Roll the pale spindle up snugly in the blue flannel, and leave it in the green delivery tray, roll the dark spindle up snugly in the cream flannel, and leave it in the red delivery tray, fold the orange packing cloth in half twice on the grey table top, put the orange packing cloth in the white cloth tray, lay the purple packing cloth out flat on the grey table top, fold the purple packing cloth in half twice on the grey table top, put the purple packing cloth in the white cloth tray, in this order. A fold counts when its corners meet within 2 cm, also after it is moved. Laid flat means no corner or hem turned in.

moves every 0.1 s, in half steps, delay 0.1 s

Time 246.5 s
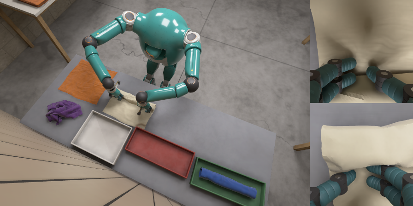C566 R435773386504599509591500459013t500484646i512515646m488514646e400699445 L489771361504599509409500541013t500516645i512485647m488486647e558702372

R505500509 L505500509
R505500509 L504500511
R504500511 L504500511
R504500511 L504500511
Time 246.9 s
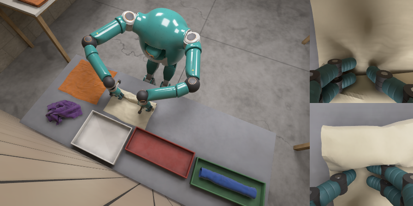C566 R435773387504599509591500459013t500484646i512515646m488514646e399698446 L490771363504599509409500541013t500516645i512485647m488486647e559701372

R504502511 L505500509
R505502509 L505500509
R504500508i500499501 L505502509
R504500508 L504500508
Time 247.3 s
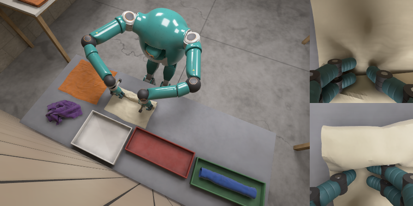C566 R437773390504599509591500459013t500484646i512515646m488514646e398698447 L491771366504599509409500541013t500516645i512485647m488486647e561701372

L503500505
R502500504
L500500500
Ri500500499
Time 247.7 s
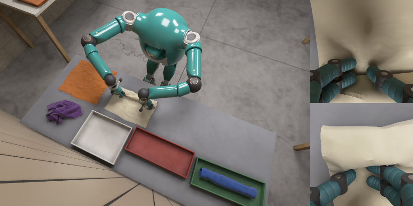C566 R437773391504599509591500459013t500484646i512514647m488514646e397698447 L491771367504599509409500541013t500516645i512485647m488486647e562701372

hold
hold
R498498496i500501500 L498498496
R496496492 L496496492
R496492489 L495492491497498500500
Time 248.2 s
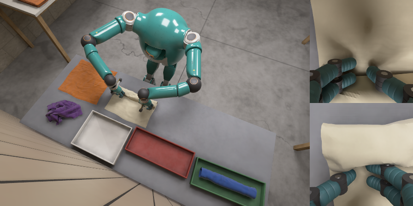C566 R437773391504599510591500459013t500484646i512514646m488514646e397698447 L491771366504599509409500541013t500516645i512485647m488486647e561701372

R496488489496498502500 L495490491496498502500
R498482493492498504500 L497484495492500504500
R498476499486500504500 L500478500488500506500
R500472503484500507500 L502472501484500507500
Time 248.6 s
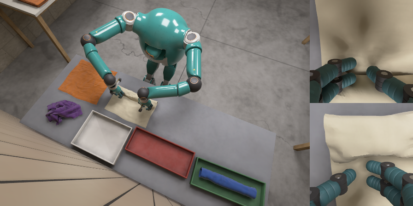C566 R436770389502600506592500460013t500484646i512514647m488514646e397697447 L490768365502600505409500540013t500516645i512485647m488486647e561700372

R502472504484500507500 L502470504484500507500
R502474504484500507500 L502474504484500507500
R502476507484500507500 L504478508484500507500
R506480515484500507500 L507478516484500507500
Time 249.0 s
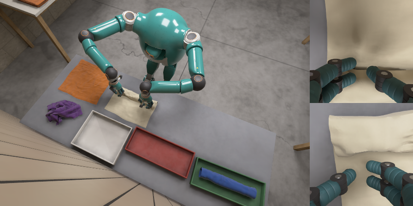C566 R436764389498600495592500460013t500484646i512514647m488514646e394693451 L490763365498600494408500540013t500516645i512485647m488486647e566695372

R510482523482500506500e487478523 L510480523484500507500
R508490525484500507500 L511490524484500507500
R510500523487500507500 L510500523485500506500
R507508516489500504500 L507508516491500505500
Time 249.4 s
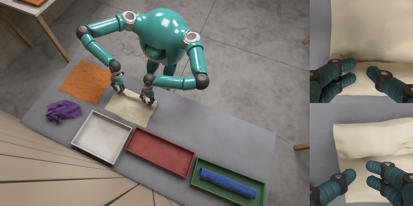C566 R438761394491598481592500460013t500484646i512514647m488514646e392689456 L492759369491598480408500540013t500516645i512485647m488486647e570693372

R505516509493500502500 L505516509495500503500
R502516504 L503516503
R500512500 L500512500
hold
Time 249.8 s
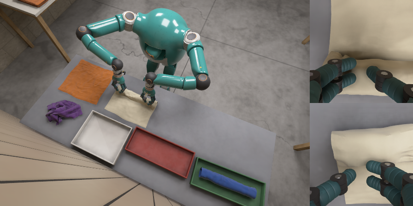C566 R439763395490597477592500460013t500484646i512514647m488514646e391690457 L493762371489597476408500540013t500516645i512485647m488486647e572694372

hold
hold
R500502500 L500502500
R500504500 L500504500
R498506499 L498506499
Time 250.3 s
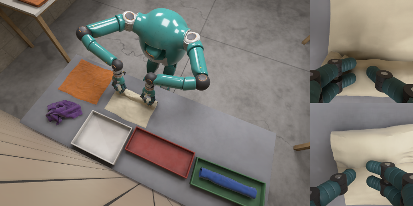C566 R439764395490597477592500460013t500484646i512514647m488514646e391691457 L493763371489597476408500540013t500516645i512485647m488486647e572694372

R498506499 L498504499
L500504500
R501504498 L500506500
R500506497 L498506499
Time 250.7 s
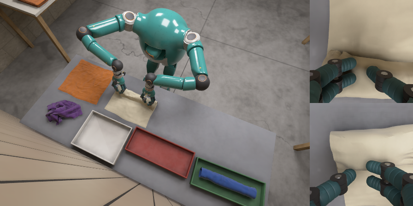C566 R439765395490597477592500460013t500484646i512514646m488514646e391691457 L493763371489597476408500540013t500516645i512485647m488486646e571695372

R498506499 L498506499
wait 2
Lm500499501
Ri500502502
hold
Ri500503502
Lm500499502
R497506497
R497506495 L497506495m500498502
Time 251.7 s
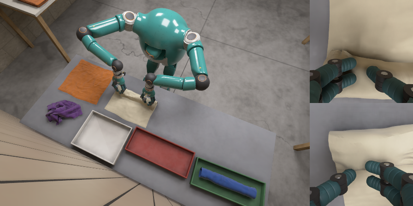C566 R439765395490597477592500460012t500484646i512513646m488514646e391691456 L493763371490597476408500540013t500516645i512485647m488486646e571695372

R495504493i500504502 L496506492
R495504491 L495504491
R495504491 L495504491
R496506492i500505502 L496504492
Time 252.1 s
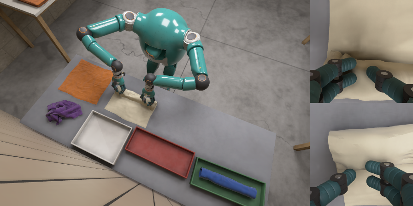C566 R438765394490597477592500460012t500484646i512513646m488514646e391691456 L492763370490597476408500540013t500516645i512485647m488486647e571695372

R496506492 L496506492
R496504492 L496506492m500497501
R496506492 L496506492
R496506492i500505502 L498506493
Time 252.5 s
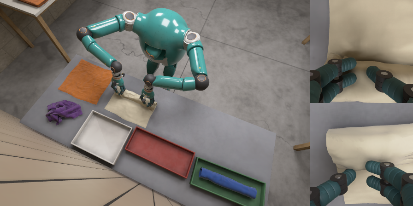C566 R437765392490597477592500460012t500484646i512514646m488514646e391692456 L492763368490597476408500540013t500516645i512485647m488486647e570695372

L499504494
R500504497i500505502 L500504497
hold
hold
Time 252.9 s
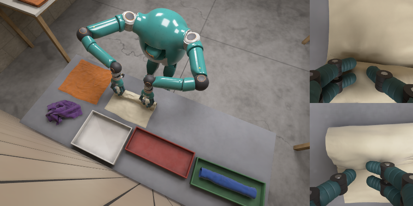C566 R437765391490597477592500460013t500484646i512514647m488514646e391692455 L491763367490597476408500540013t500516645i512485647m488486647e570695372

hold
Lm500497501
hold
R500504497 L500506497
R499506494 L499506494
R498506493 L499506492
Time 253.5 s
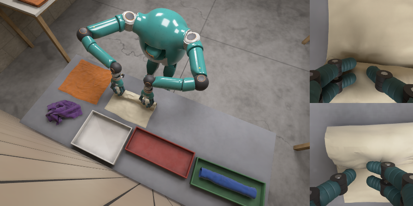C566 R437765391490597477592500460013t500484646i512515647m488514646e392692455 L491763367489597476408500540013t500516645i512485647m488486646e570695372

R498504493 L499506492
R498504493 L498504493
R498504493i500501500 L498502493
R496504492i500498499 L498504493m500501500
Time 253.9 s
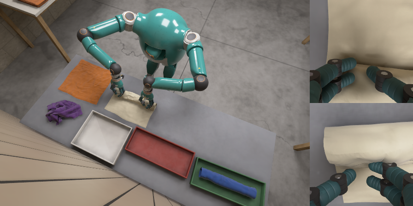C566 R436766389490597477592500460015t500484646i512518648m488514646e392692455 L490764365490597476408500540014t500516645i512485647m488484647e570696372

R496506492i500497498 L496506492
R498508493i500497499 L496506492m500502499
R498508493 L495508493
R496508492 L497508495
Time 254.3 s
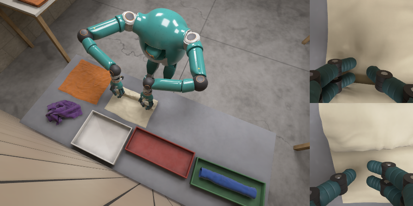C566 R436767388490597477592500460013t500484646i512515647m488514646e392693454 L490765363490597476408500540013t500516645i512485647m488485647e569696372

R496510492 L498510493
R498510493 L496510492
R498510493 L496510492
R496510492 L498508493
